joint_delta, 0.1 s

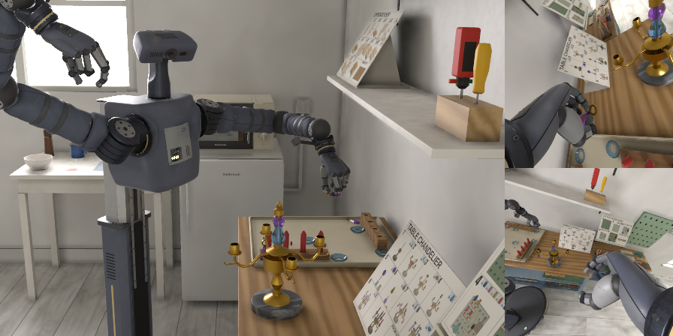R joints 46 130 -9 81 153 -105 -8, 219 -462 686, -9 33 -94, 97 25 0, 38, tips 15 21 124, 24 73 125, 7 73 125, -10 40 66, -22 39 59. L joints 68 65 -67 111 77 -60 9, 532 247 270, 0 1 -100, -82 58 0, 1, tips 18 -34 107, 19 -56 108, 7 -44 68, -10 -42 60, -22 -40 54. Torso joints 745. Base. Camera 1141 -1393 829, -46 85 -26, 88 48 1

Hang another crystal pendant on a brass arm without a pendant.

R500501501501500500500501t500500500i500500500r500500500l500500500 L500501500501500501500499t500497499i500502499m500500500r500500500l500500500 B500500445
